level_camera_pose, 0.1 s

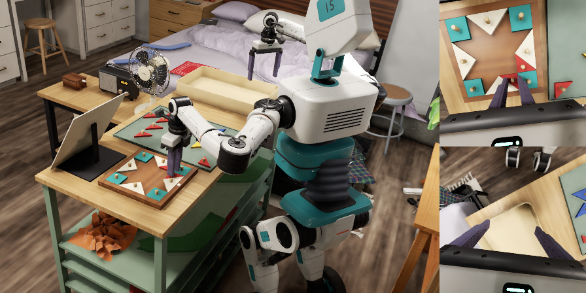R 262 726 1833, 0 100 0, -89 0 -46, 128. L -93 864 1223, -6 100 3, 44 0 90, 27. Base. Camera 1687, 4 52 85, 100 -8 0
R566681708500600500411500454128 L477716556494600503544500590027 B500500500

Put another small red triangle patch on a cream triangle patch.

L476711558494600503544500590027
